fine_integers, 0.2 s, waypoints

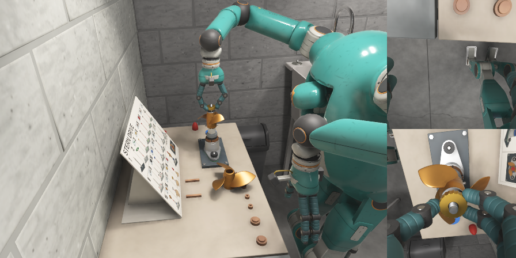R 440 -155 1008, 1 1 -100, 100 -4 1, 22, tips 0 -20 145, 12 20 146, -12 19 147. L 276 307 907, 0 0 -100, 0 -100 0, 126, tips 0 75 145, 12 -74 147, -12 -74 147. Base. Camera 535 842 1453, -2 -88 -47, -100 5 -5
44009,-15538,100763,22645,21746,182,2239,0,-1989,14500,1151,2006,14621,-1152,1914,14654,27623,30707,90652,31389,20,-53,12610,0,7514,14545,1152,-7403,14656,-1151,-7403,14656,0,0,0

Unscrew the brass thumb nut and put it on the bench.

44003,-15445,100933,16216,26819,199,771,0,20,13604,1151,405,13999,-1151,204,14046,27619,30742,90670,31424,14,38,12610,0,7514,14545,1152,-7403,14656,-1151,-7403,14656,52,-59,6
